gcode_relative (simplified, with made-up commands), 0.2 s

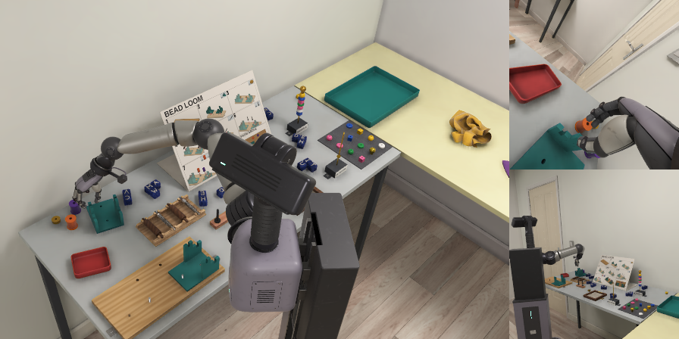R 539 -389 917, -1 1 -100, 92 39 -1, 25, tips 12 20 105, 20 59 105, 5 58 105, -8 34 56. Base. Camera 202 839 2210, -10 -72 -68, -100 7 7

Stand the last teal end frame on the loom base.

G91 G1 X1.8 Y-5.5 Z-3.2 A0.0 B-0.1 C0.2 S25.5
